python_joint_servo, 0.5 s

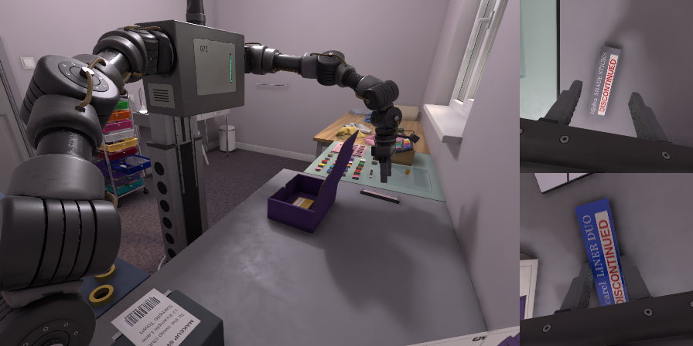R joints 73 53 -114 32 -50 15 -11, 510 -743 778, 11 -21 -97, -99 -4 -10, 37. L joints 88 8 -122 43 -55 15 -51, 720 205 848, 20 -2 -98, -9 -100 0, 62. Torso joints 746. Base. Camera 733 -733 1197, -46 80 -39, 86 50 2
right.servo_j([1.274, 0.927, -1.997, 0.550, -0.873, 0.254, -0.192])
right.gripper.move(0.037)
left.servo_j([1.539, 0.137, -2.133, 0.757, -0.966, 0.256, -0.899])
left.gripper.move(0.062)
torso.move(0.746)
base.move(0.000, 0.000, 0.000)

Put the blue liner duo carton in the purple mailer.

right.servo_j([1.557, 1.069, -2.038, 0.839, -1.055, 0.122, -0.203])
right.gripper.move(0.031)
left.servo_j([1.534, 0.134, -2.135, 0.749, -0.961, 0.258, -0.901])
torso.move(0.749)
